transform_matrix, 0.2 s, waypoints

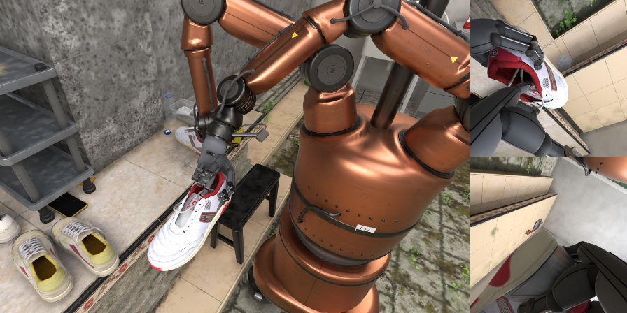R 343 -306 280, 92 2 -38, -3 100 -1, 61, tips 14 -1 105, 17 74 105, 3 72 106, -10 69 103. L 411 -285 364, 95 22 -21, 12 34 93, 76, tips 13 11 103, 21 -122 80, 4 -34 54, -8 -31 49. Camera 738 -45 779, -69 -36 -62, -49 87 5
right matrix: -0.382 -0.030 0.924 0.343 -0.017 1.000 0.025 -0.306 -0.924 -0.007 -0.383 0.280; gripper: 0.061; thumb: 0.014 -0.001 0.105; index: 0.017 0.074 0.105; middle: 0.003 0.072 0.106; ring: -0.010 0.069 0.103
left matrix: -0.277 0.122 0.953 0.411 0.912 0.345 0.221 -0.285 -0.302 0.931 -0.206 0.364; gripper: 0.076; thumb: 0.013 0.011 0.103; index: 0.021 -0.122 0.080; middle: 0.004 -0.034 0.054; ring: -0.008 -0.031 0.049

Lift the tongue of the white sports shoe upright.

right matrix: -0.378 -0.031 0.925 0.342 -0.018 1.000 0.026 -0.306 -0.926 -0.007 -0.378 0.281; gripper: 0.047; thumb: 0.011 0.032 0.104; index: 0.017 0.046 0.100; middle: 0.003 0.057 0.102; ring: -0.009 0.061 0.102
left matrix: -0.267 0.039 0.963 0.417 0.906 0.350 0.237 -0.286 -0.328 0.936 -0.129 0.378; gripper: 0.075; thumb: 0.013 0.010 0.103; index: 0.020 -0.123 0.078
